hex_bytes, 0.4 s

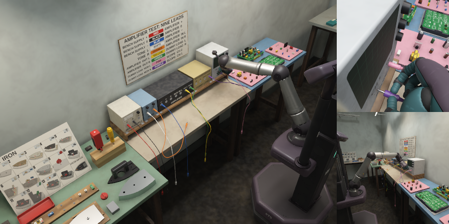R 290 1205 1788, -35 89 27, 74 9 67, 0, tips 18 35 106, 19 55 109, 7 45 62, -10 43 56, -22 42 51. Base. Camera 2113, -4 65 76, 100 6 0

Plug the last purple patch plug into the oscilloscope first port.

80E7FC800800800800FFF800800800800800800800800800800800800800800800800800800
